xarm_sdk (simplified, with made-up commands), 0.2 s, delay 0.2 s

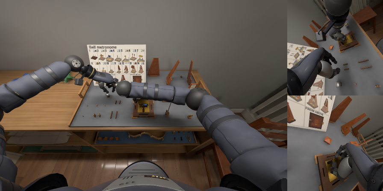R 519 26 899, 0 -1 -100, 74 -67 0, 6, tips 17 32 106, 19 62 107, 6 45 62, -10 42 56, -22 42 51. L 533 203 967, 0 0 -100, -26 96 0, 7, tips 15 -31 124, 15 -63 125, 6 -44 74, -10 -40 66, -21 -39 60. Base. Head 0 50. Camera 127 0 1410, 64 0 -77, 0 -100 0
right.set_servo_cartesian([519.3, 25.9, 898.8, 179.7, 0.2, 48.2])
right.set_gripper_position(56)
right.move_thumb(16.9, 32.1, 106.0)
right.move_index(19.3, 61.7, 106.8)
right.move_middle(6.2, 45.1, 62.4)
right.move_ring(-10.1, 42.4, 56.2)
right.move_little(-21.7, 41.8, 50.9)
left.set_servo_cartesian([533.1, 202.9, 966.7, -180.0, 0.1, -164.8])
left.set_gripper_position(61)
left.move_thumb(14.9, -31.2, 124.5)
left.move_index(15.2, -62.7, 125.5)
left.move_middle(5.9, -43.5, 74.1)
left.move_ring(-9.8, -40.1, 65.7)
left.move_little(-21.3, -38.9, 59.7)
base.move(0.0, 0.0, 0.0)
head.move(0.1, 50.0)

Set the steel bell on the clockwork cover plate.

right.set_servo_cartesian([519.4, 26.5, 900.5, 179.8, 0.0, 48.3])
right.set_gripper_position(92)
right.move_thumb(16.1, 29.4, 106.1)
right.move_index(18.5, 65.1, 107.8)
right.move_middle(6.2, 44.1, 68.5)
right.move_ring(-10.1, 40.4, 62.3)
right.move_little(-20.7, 39.8, 55.9)
left.set_servo_cartesian([535.2, 205.7, 964.6, -180.0, 0.1, -163.8])
left.set_gripper_position(91)
left.move_thumb(14.9, -27.2, 124.5)
left.move_index(15.2, -66.7, 125.5)
left.move_middle(5.7, -43.7, 74.2)
left.move_ring(-9.8, -40.0, 65.7)
left.move_little(-20.9, -39.5, 58.9)
head.move(0.2, 50.0)
